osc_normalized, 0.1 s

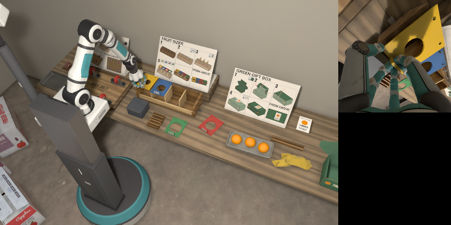R 509 -105 156, 13 -12 -98, -1 -99 11, 36, tips 0 -49 147, 10 -4 147, 10 11 148, -10 10 148, -9 -4 146. Base. Camera -664 -1002 1653, 54 32 -78, 43 -90 -7

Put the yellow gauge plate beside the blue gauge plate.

[0.001, 0.005, -0.021, -0.001, -0.008, 0.000, 0.73, 0.000, 0.000, 0.000, 0.000, 0.000, 0.000, 0.000, 0.000, 0.000, 0.000, 0.000, 0.000, 0.000, 0.000, 0.000, 0.000, 0.000, 0.000]
